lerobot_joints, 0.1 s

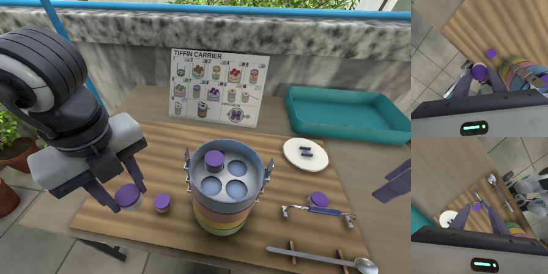R joints 122 75 -109 120 -77 96 3, 362 -342 224, 0 0 -100, -67 74 0, 55. L joints 106 53 -89 138 -73 92 -44, 287 182 215, 0 0 -100, 78 -63 0, 46. Torso joints 357. Base. Camera 150 9 547, 69 8 -72, 11 -99 0
{"right_j1.pos": 121.7, "right_j2.pos": 75.4, "right_j3.pos": -109.1, "right_j4.pos": 120.5, "right_j5.pos": -77.5, "right_j6.pos": 96.2, "right_j7.pos": 2.6, "right_grip.pos": 43, "left_j1.pos": 106.4, "left_j2.pos": 53.3, "left_j3.pos": -89.3, "left_j4.pos": 138.3, "left_j5.pos": -73.2, "left_j6.pos": 92.0, "left_j7.pos": -43.7, "left_grip.pos": 36, "t1.pos": 356.8, "forward.pos": 0.0, "left.pos": 0.0, "turn_left.pos": 0.0}

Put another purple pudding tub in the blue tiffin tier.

{"right_j1.pos": 121.6, "right_j2.pos": 75.5, "right_j3.pos": -109.1, "right_j4.pos": 120.5, "right_j5.pos": -77.5, "right_j6.pos": 96.0, "right_j7.pos": 2.5, "right_grip.pos": 43, "left_j1.pos": 110.5, "left_j2.pos": 43.1, "left_j3.pos": -86.9, "left_j4.pos": 133.2, "left_j5.pos": -67.5, "left_j6.pos": 91.8, "left_j7.pos": -38.4, "left_grip.pos": 33, "t1.pos": 357.7, "forward.pos": 0.0, "left.pos": 0.0, "turn_left.pos": 0.0}
